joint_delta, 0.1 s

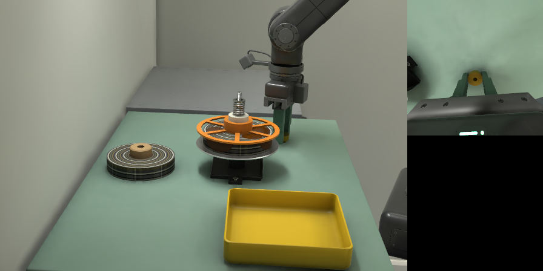R joints -15 23 114 0 43 -165, 398 25 14, 0 1 -100, -1 -100 -1, 29. Torso joints 317. Camera 45 1160 441, 40 -85 -34, -90 -43 2

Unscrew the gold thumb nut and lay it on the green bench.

R500501501501499499517
